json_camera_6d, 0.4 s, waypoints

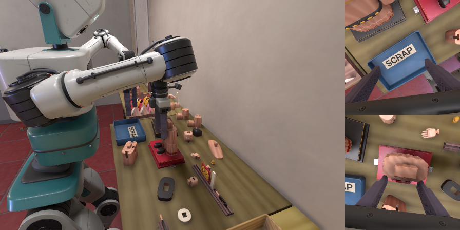R -51 73 799, 0 91 41, 35 39 -85, 72. L -214 -33 952, -2 91 41, -6 41 -91, 110. Base. Camera 518, 1 -91 -41
{"right": {"position": [-0.051, 0.073, 0.799], "rotation": [0.938, -0.140, 0.318, 0.347, 0.386, -0.855], "gripper": 0.072}, "left": {"position": [-0.214, -0.033, 0.952], "rotation": [0.998, 0.042, -0.048, -0.061, 0.405, -0.912], "gripper": 0.110}, "base": [0.000, 0.000, 0.000]}

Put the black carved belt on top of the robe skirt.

{"right": {"position": [-0.052, 0.060, 0.788], "rotation": [0.928, -0.150, 0.340, 0.372, 0.383, -0.846], "gripper": 0.072}, "left": {"position": [-0.214, -0.033, 0.952], "rotation": [0.998, 0.042, -0.048, -0.061, 0.405, -0.912], "gripper": 0.110}, "base": [0.000, 0.000, 0.000]}
